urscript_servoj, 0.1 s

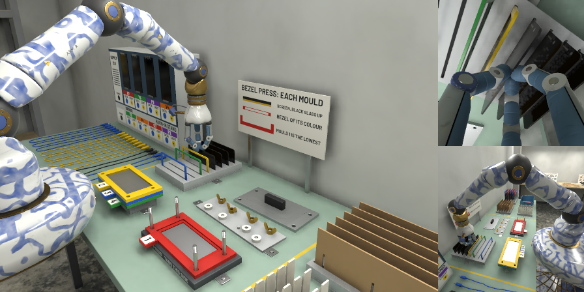R joints -23 52 -9 74 9 54 7, 604 171 78, 0 0 -100, 100 9 0, 0, tips 0 -9 147, 6 5 146, -6 5 146. Torso joints 573. Base. Camera 96 -732 473, 51 78 -35, 83 -55 -2
servoj([-0.3975, 0.9160, -0.1603, 1.2931, 0.1595, 0.9489, 0.1167])
rq_move(255)
set_thumb([0.000, -0.009, 0.147])
set_index([0.006, 0.005, 0.146])
set_middle([-0.006, 0.005, 0.146])
set_torso([0.573])
set_base([0.000, 0.000, 0.0000])

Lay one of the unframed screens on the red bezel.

servoj([-0.3986, 0.8951, -0.1622, 1.2905, 0.1561, 0.9716, 0.1192])
rq_move(241)
set_thumb([0.000, 0.008, 0.137])
set_index([-0.013, -0.007, 0.133])
set_middle([0.012, -0.007, 0.132])
